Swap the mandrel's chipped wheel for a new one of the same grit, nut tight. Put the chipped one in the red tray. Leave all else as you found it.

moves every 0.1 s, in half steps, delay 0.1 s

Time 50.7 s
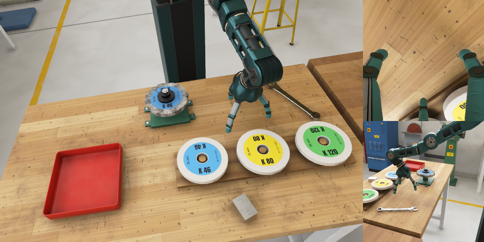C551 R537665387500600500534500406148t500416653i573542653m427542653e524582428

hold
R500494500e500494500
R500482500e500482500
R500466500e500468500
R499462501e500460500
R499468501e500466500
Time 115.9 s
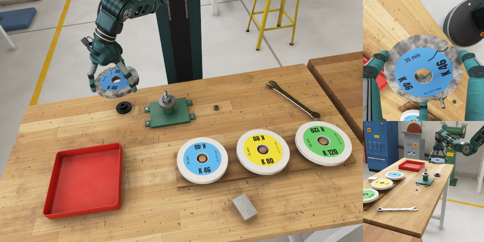C551 R431639411500600500592500539142t500421654i569540653m432539653e469597478

R504496499i461473503m541475501 B508500497
R504496499i461473503m541475501 B519500496
Ri461473503m541475501 B532500491
Ri461473503m541475501 B543500487
Ri461473503m541475501 B553499484
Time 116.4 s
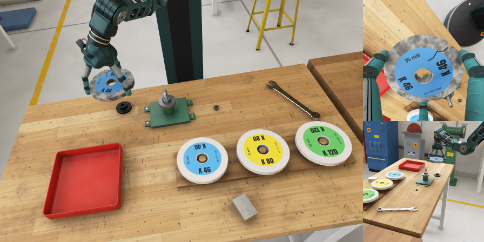C551 R430638403500600500593500537142t500421654i569540653m432539653e469597471

Ri461472503m541475501 B560499481
Ri461472503m541475501 B565499480
Ri462472503m541475501 B568499480
Rt501531504i462472503m541474501 B569499479
Rt501531504i462472503m541474501 B567499479
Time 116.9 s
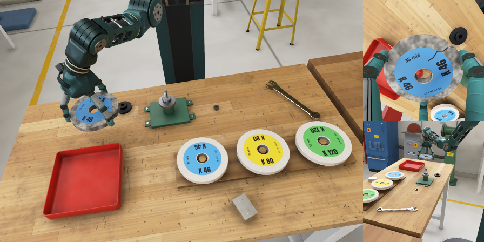C551 R420639374500600500595500531142t500421654i569540653m432539653e464597441

Ri462472503m541474501 B563499481
Ri462472503m541474501 B557499482
Ri462472503m541474501 B548499486
Ri462472503m541474501 B537499489
Rt501531503i462471503m541474501 B526499493
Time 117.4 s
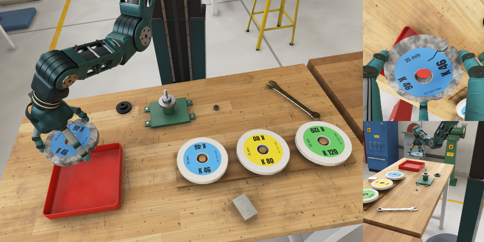C551 R409639347500600501597500524142t500421654i569540653m432539653e457597408

Rt501531503i462471503m541474501 B514500497
Rt501531504i462471503m541474501
Rt501530504i462471503m541474501
Rt501530504i462471503m541474501
Rt501531503i462471503m541474501
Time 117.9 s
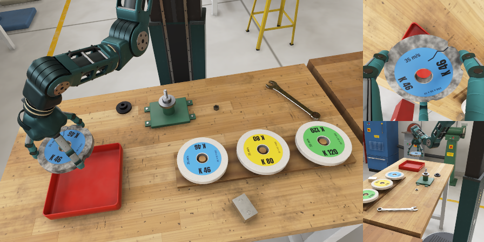C551 R408638345500600500597500524142t500421654i569540653m432539653e456597405

Rt501531503i462471503m541474501
Rt501531503i462471503m541474501
Rt501531504i462471503m541474501
Rt501531504i462471503m540474501
Rt501531503i462471503m540474501
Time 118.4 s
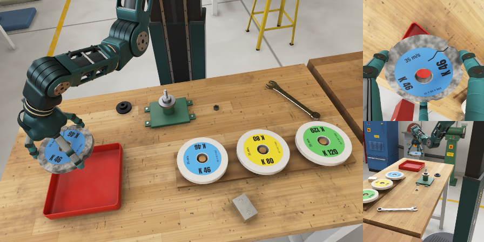C551 R408639344500600500597500524142t500421654i569540653m432539653e456597405

Rt501531503i462471503m540474501
R501496499t501531503i462471503m540474501
R509498489500498500500t501531503i462471503m540474501
R518502475500496500500t501531503i462470503m540474501
R530520461500492500500t501531504i463470503m540474501
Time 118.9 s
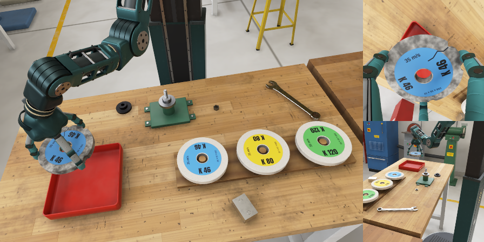C551 R410639342500600500597500525142t500421653i569540653m432539653e456597404

R534542454500488500500t501531504i463470503m540474501
R528566463500486500500t501531503i463470503m540475501
R516572476497488500500t501531503i463470503m540475501
R506558492497492500500t501531503i463470503m540475501
R503536500499494501500t501531503i463470503m540475501
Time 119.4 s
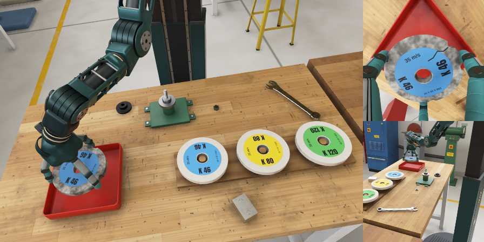C551 R415655334500600500594500535142t500421653i569540653m432539653e458595401

R500514503t501531503i463470503m540475501
Rt501531504i463470503m540475502
Rt501531504i463470503m540475502
Rt501531504i463470503m539475502
Rt501531504i463470503m539475502
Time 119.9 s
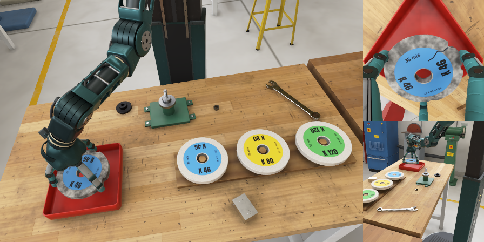C551 R415657334500600500593500536142t500421654i569540653m432539653e459596401

Rt501531504i463470503m539475502
R501494501t501531504i463470503m539475502
Rt501531504i463470503m539475502
R501494501t501531504i463470503m539475502
Rt501531504i463470503m539475502
Rt501531504i463470503m539475502
Rt501531504i463469503m539475502
R500502500t501531504i463469503m539475502
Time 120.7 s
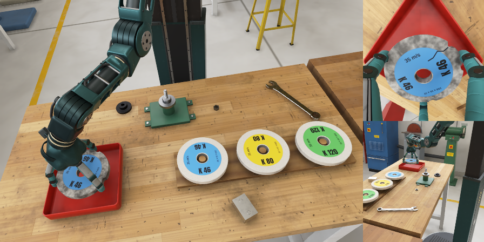C551 R415657334500600500593500536142t500421654i569540653m432539653e459596401

R500514500t501531504i463469503m539475502
R500530500t501531504i463469503m539475502
R500544500t501531504i463469503m539475502
R500546500t501531504i463469503m538475502
R499538501t501531504i463469503m538475502
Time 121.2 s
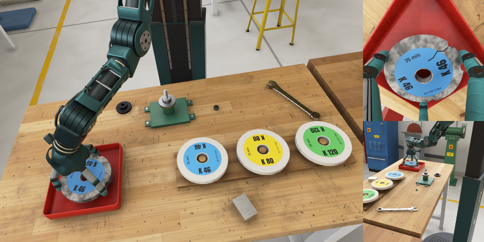C551 R415665334500600500593500536142t500421654i569540653m432539653e458595400

R500528500t501531504i463469503m538475502
R501520501t501531504i463469503m538475502
R501510501500500500500t501531504i463469503m538475502
Rt501530503i463472503m536476502
R500502500t501514503i483486505m517489504
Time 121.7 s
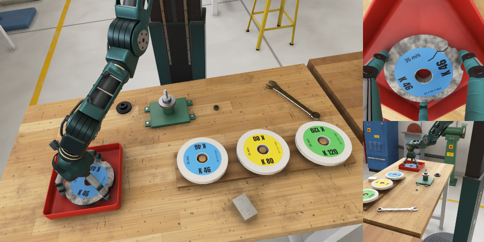C551 R415671334500600500593500536142t500421653i569540653m432539653e457593398

R500502500t500499500i500500501m500500501
Ri501500500m499500500
Rt500499500i501500500m499500500
Rt500499500i501500499m499501500
Rt500497500i502501499m498501500
Rt500493498i506503497m494503498
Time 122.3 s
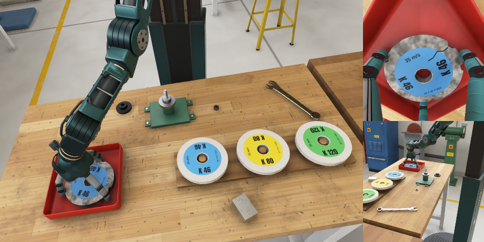C551 R415671334500600500593500536148t500417653i572542652m429541653e457593397

Rt500492496i506504496m493504497
Ri504502498m494504497
Rt500499499i500500501m498501499
Ri499499501m501500500
Rt500502501
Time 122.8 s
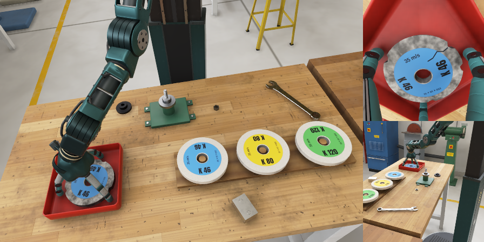C551 R415672334500600500593500536148t500411650i577544651m423544650e457593398

hold
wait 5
R500502500
hold
hold
R500496500
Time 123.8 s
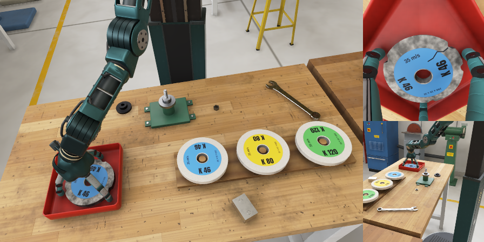C551 R415672334500600500593500536148t500412650i576544650m423544650e457592397

R500484500
R500470500
R501450499
R501434499t500497498i503502498m498501498
R503420500500498500500t500496497i504502497m497502497
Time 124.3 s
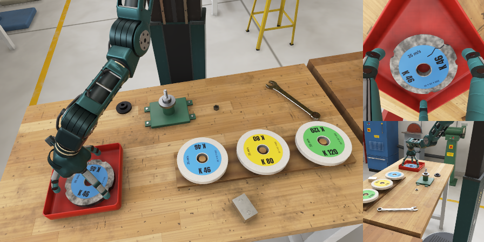C551 R415664334500600500593500536148t500412650i576544650m423544650e458594399

R508412500500496500500m497502498
R530406502501496499500t500498499
R555412506501494499500
R583436510500494500500
R603462510500494500500
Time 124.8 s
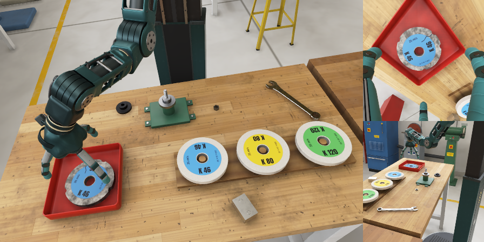C551 R425641335499600499592501540148t500407648i580546648m420546648e463598403

R613484512501494499500
R616494512501494499500
R616500512501494499500
R613502512501496499500
R616502512501496499500
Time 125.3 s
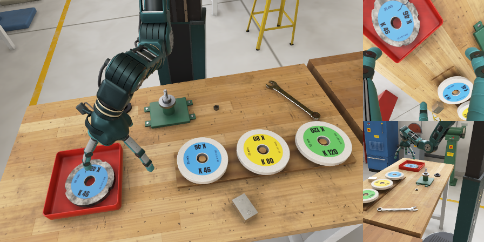C551 R455638338500600500590501544148t500407648i580546648m420546648e476603408

R616500512501496499500
R616500512500494500500
R616500512500494500500
R614502514501494499500
R610508512500496497500
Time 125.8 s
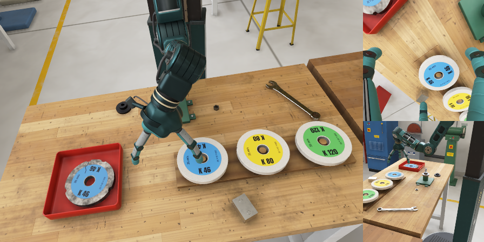C551 R485639342499600500588501548148t500407648i580546648m420546648e487604411

R594530510500494497500
R573552508
R542556504501496499500
R517544501
R501522499
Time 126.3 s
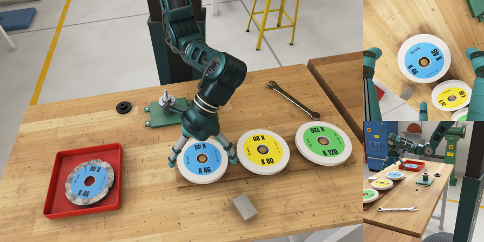C551 R501649343500600500586500551148t500407648i580546648m420546648e493604412

hold
R499500501
hold
R500502500
R500510500500498500500
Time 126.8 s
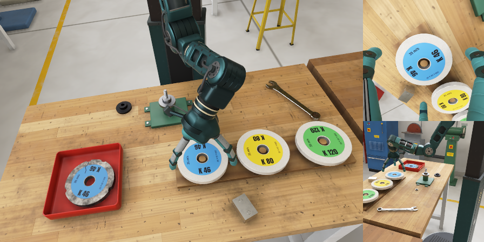C551 R501650343500600500586500551148t500407648i580546648m420546648e493604413

R500522503
R498536504
R500544503
R500544503
R500538500
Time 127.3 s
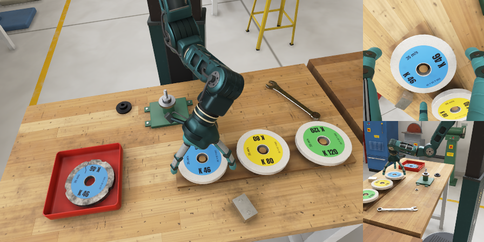C551 R501659344500600501585500552148t500407648i580546648m420546648e492605414

R500528500
R500518500
R500508500
hold
hold
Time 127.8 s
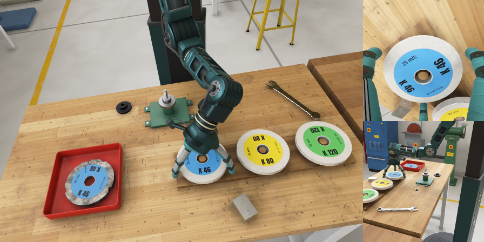C551 R501663344500600500585500552148t500407648i580546648m420546648e492605414

Rt500505503i498499502m502499502
Rt500507504i496498503m504498503
Ri496497503m505497503
Ri495497503m506497503
Ri495497502m505497502
Rt500501501i495497502
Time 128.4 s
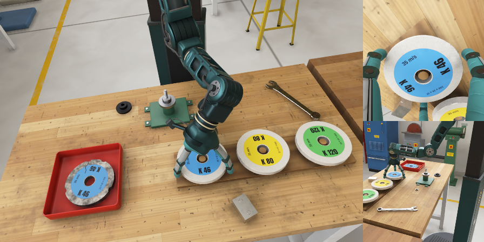C551 R501663344500600500585500552148t500415652i574543651m426542652e492605414

Rt500502501m504498501
Rt500504500i495497500m505497500
Rt500505500m505497500
Rt500505500i501500500m500500501
Rt500510503i486492504m515492504
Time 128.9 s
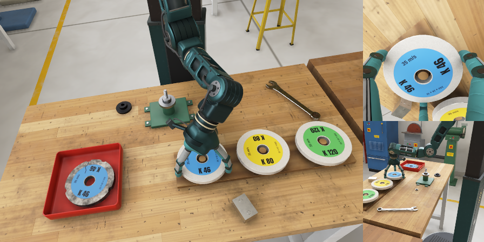C551 R501663344500600500585500552146t500419652i571541652m429541652e492605414

Rt500522505i469482505m531482505
R500500500t500532505i455474502m544475501
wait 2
R500486500m542476501
R500470500
R500448497
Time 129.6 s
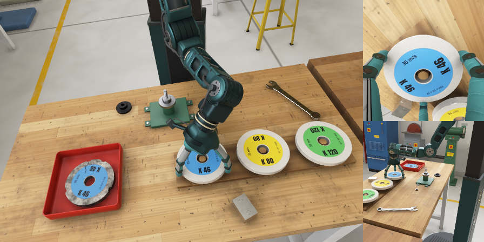C551 R501662344500600501585500552142t500420653i568540653m432539653e492605414

R500430500
R500412500
R500406500
R500422500
R499446501
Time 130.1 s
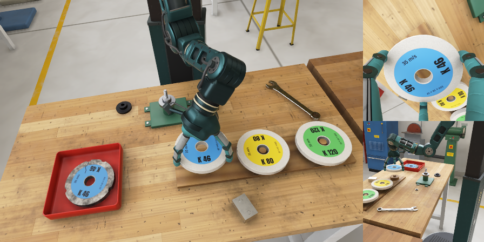C551 R501645344500600500585500552142t500420653i568540653m432539653e493604413

R500472500
R500488500
hold
hold
B497500499
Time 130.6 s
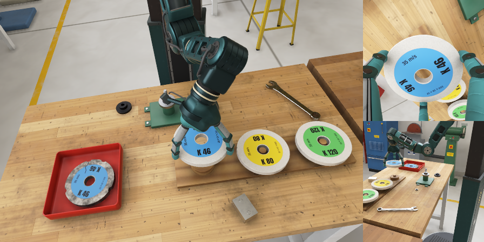C551 R501639344500600500585500552142t500420653i568540653m432539653e494603411

B489500494
Ri457476502m543477501 B478500487
Ri457476502m543477501 B465501479
Ri457476502m543477501 B454501473
R498492513m543477501 B445501469
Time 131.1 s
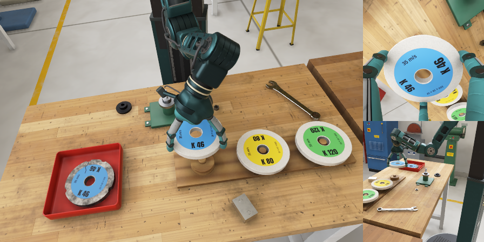C551 R497639352500600501588499548142t500420653i568540653m432539653e493603418

Rm543477501 B439502466
R500494503499500501500i456476501m543477501 B434502461
Rm543477501 B432502460
Ri456476502m543477501 B431502461
Ri456476502m543477501 B434502461
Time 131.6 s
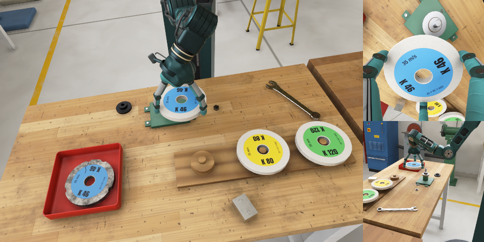C551 R487639384500600500593500536142t500420653i568540653m432539653e492603449

Rm543477501 B438502463
Ri457476502m543477501 B444502467
Ri457476502m543477501 B454501473
Ri456476501m543478501 B464501480
R500500494i456476501m543478501 B476501486
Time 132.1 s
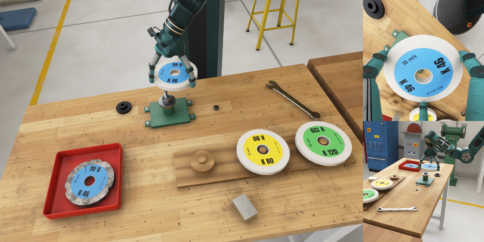C551 R483638415500600500597500525142t500420653i568540653m432539653e496603481

R500500494i457476502m543478501 B488500493
Ri457476502m543478501
Ri456476501m543478501
Ri456476501m543478501
Ri456476501m543478501
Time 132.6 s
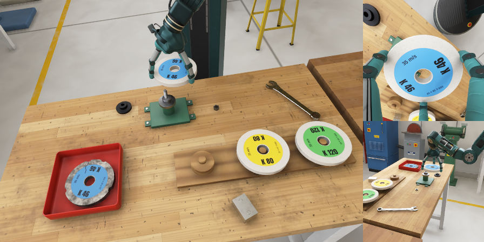C551 R483639417500600500597500523142t500420653i568540653m432539653e496603484

Ri456476502m543478501
Ri456476502m543478501
Ri456476502m543478501
Ri456476502m543478501
Ri456476502m543478501
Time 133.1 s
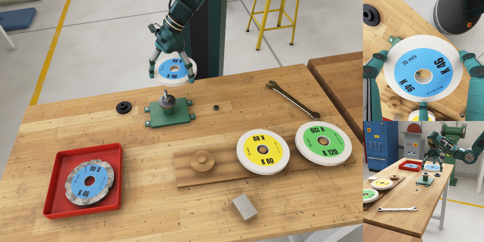C551 R483639418500600500597500523142t500420653i568540653m432539653e496603484

Ri456476502m543478501
R499496499i456476502m543478501
R493496490i456476501m543478501
R484498471i456476501m543478501
R472502444i456476502m543478501
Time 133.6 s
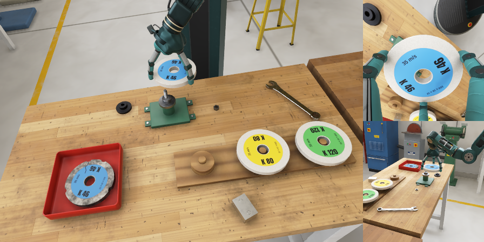C551 R481639415500600500597500523142t500420653i568540653m432539653e496602482

R461506427i456476502m543478501
R465512431i456476502m543478501
R473520451i456476501m543478501
R487532477i456476501m543479501
R496540496i456476501m543479501
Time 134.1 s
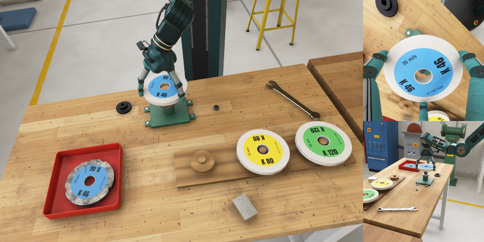C551 R474644401500600501597500523142t500420653i568539653m432539653e493595471

R503538503i456476501m543479501
R503530503i456476501m543479501
R501522501i456476502m543479501
R500520500i456476501m543479501
R500516500i456476501m543479501
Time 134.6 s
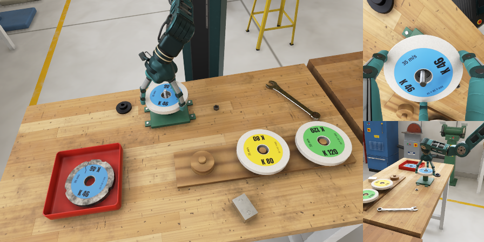C551 R474653401500600500597500523142t500420653i568540653m432539653e493595471

R500512500i456476501m543479501
Ri456476502m543479501
R500498500i456476502m543479501
Ri456476501m543479501
Ri456476501m543479501
R501502501t500520504i471484504m529486504
Rt500505501i493496502m507497502
